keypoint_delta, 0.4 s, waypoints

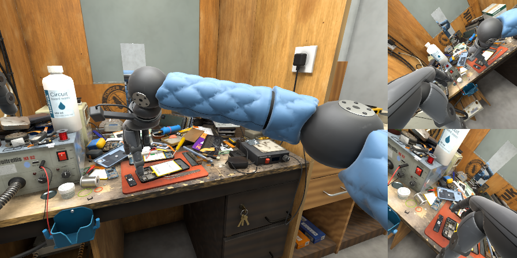R -147 230 438, -4 100 3, -44 -5 90, 66, tips 17 -9 123, 29 102 124, 6 44 72, -13 41 63. L -229 51 182, 0 100 0, 30 0 -95, 96, tips 17 13 122, 29 -106 123, 6 -107 125, -18 -107 121. Camera 331, 0 33 95, 100 0 0

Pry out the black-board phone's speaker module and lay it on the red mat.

R533482459503500494499501504t500497499i500503499m500500503r500500503 L500500500500500500500500500
